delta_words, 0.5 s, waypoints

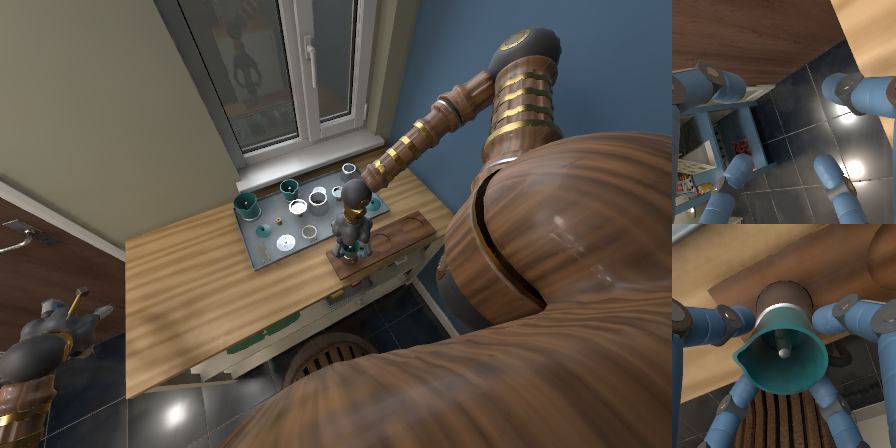R 54 731 387, 0 100 -1, 71 0 -70, 70, tips 0 -45 178, 45 0 178, 0 45 179, -45 0 178. L -759 704 114, -63 71 32, 67 29 68, 90, tips 0 55 179, 54 0 179, 0 -55 179, -54 0 179. Base. Head -29 57. Camera 858, 0 84 55, 100 0 0

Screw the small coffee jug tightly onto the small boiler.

R right 0 close 22t500504500i494500499m500491500r507500499 L right 0 tipaway 0 open 1i500500500m500500500r500500500 B500500500
